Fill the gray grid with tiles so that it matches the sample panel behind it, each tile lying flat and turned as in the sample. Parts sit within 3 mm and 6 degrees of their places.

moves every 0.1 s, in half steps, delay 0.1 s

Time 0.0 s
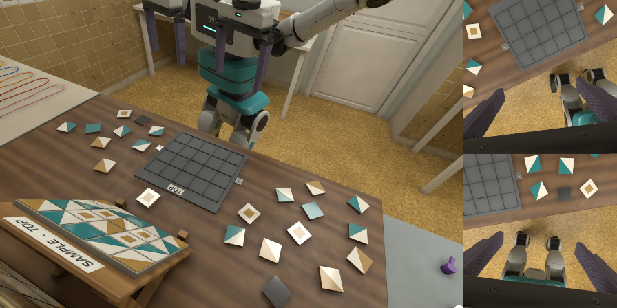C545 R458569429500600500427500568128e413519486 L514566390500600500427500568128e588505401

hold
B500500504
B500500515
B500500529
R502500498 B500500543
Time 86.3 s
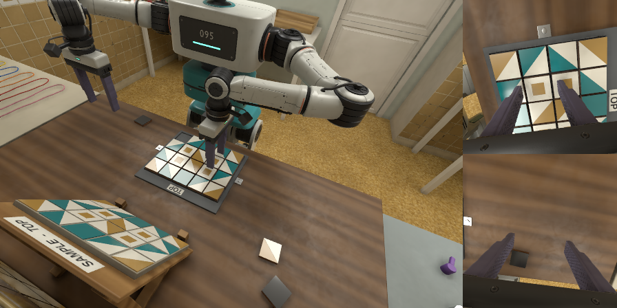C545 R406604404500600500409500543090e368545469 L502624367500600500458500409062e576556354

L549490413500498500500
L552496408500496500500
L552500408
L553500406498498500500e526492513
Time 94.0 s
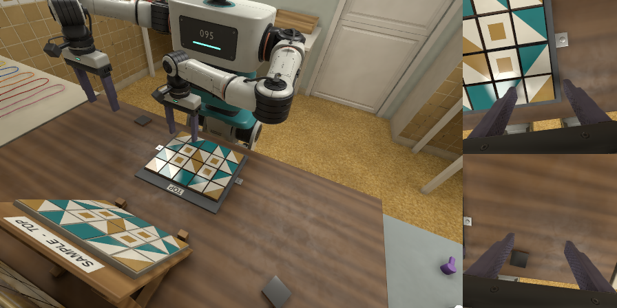C545 R406604404500600500409500543090e368545469 L471628398500600500410500543090e532558354

L520468489500506500500
L538466480500510500500
L560468468500514500500
L578470459500514500500
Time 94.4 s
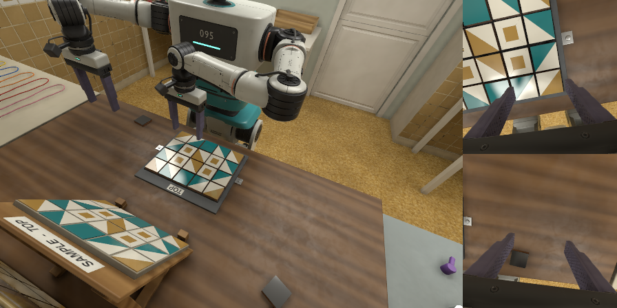C545 R406604404500600500409500543090e368545469 L477621395500600500413500548090e537555353

L587472456500516498500
L589474454500518498500
L589474452500518498500
L589476452500518498500
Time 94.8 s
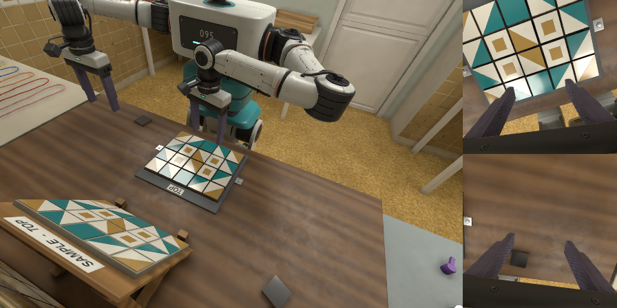C545 R406604404501600500409500543090e368545469 L496614385499600500419499559090e561552351

L589476452498518498500
L589474452498516498500
L589476452500516498500e605494550
L587476452500516498500e596490557
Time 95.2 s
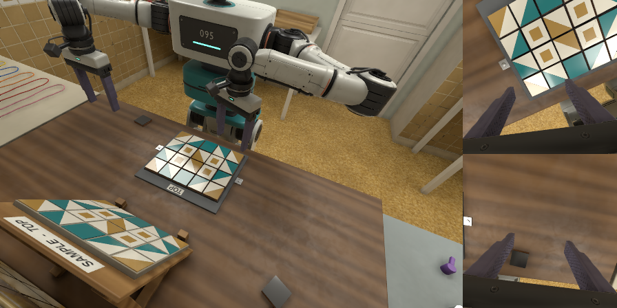C545 R406604404501600500409500543090e368545469 L516609374499600500428500569090e586551358

Re500496502 L576478458500512498500
L563484466500510498500
L543490477498508498500
L524494488
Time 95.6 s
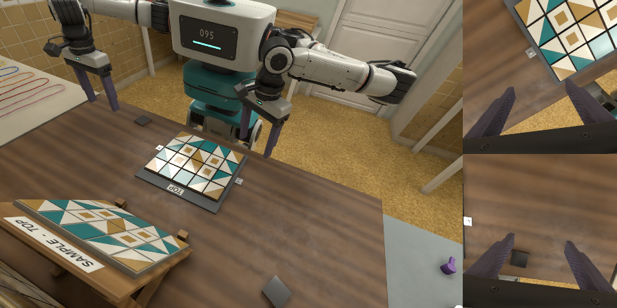C545 R406604404501600500409500543090e369544469 L531605365499600501435499576090e605550370

L509496493
hold
hold
hold
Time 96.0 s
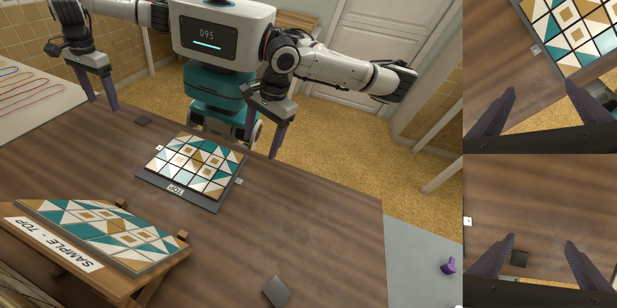C545 R406604404500600500409500543090e369544469 L533604364500600500436500577090e607550372

L500500500
hold
hold
hold
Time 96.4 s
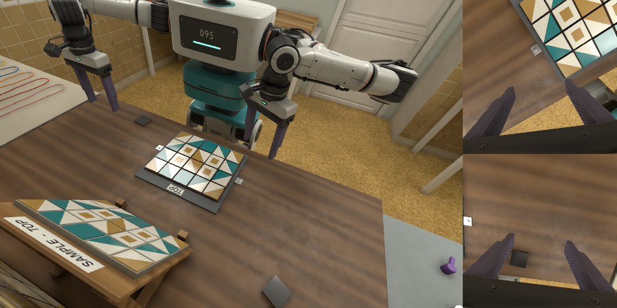C545 R406604404500600500409500543090e369544469 L533604364500600500436500577090e607550372

hold
hold
hold
hold
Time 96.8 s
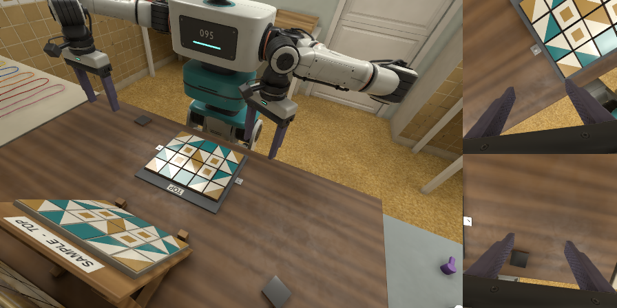C545 R406604404500600500409500543090e369544469 L533604364500600500436500577090e607550372

done
